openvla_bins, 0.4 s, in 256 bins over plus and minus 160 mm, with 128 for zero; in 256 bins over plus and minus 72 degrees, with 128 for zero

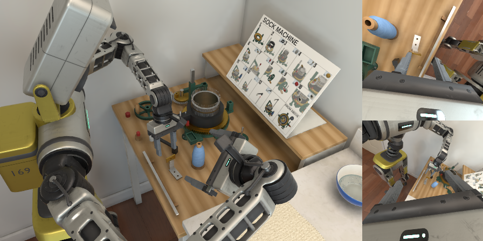R 50 81 769, -55 -12 83, 48 -86 19, 110. L -54 103 1239, 7 87 48, -78 35 -52, 56. Base. Camera 1061, 0 -72 -69

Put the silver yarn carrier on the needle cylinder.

128 128 128 128 128 128 255 137 136 143 151 130 137 129 128 128 128
